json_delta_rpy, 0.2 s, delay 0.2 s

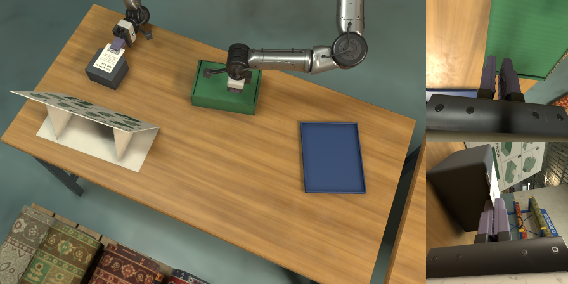R 463 -419 76, 100 2 0, 0 0 100, 0. L 464 91 154, 0 0 -100, -97 -26 0, 9. Base. Camera 1174 362 1449, -35 -18 -92, -44 90 -1

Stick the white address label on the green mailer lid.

{"right": {"position": {"x": -2.4, "y": 0.0, "z": 10.9}, "rotation": {"roll": 0.2, "pitch": 1.1, "yaw": 0.0}}, "left": {"grip": 0.10}}
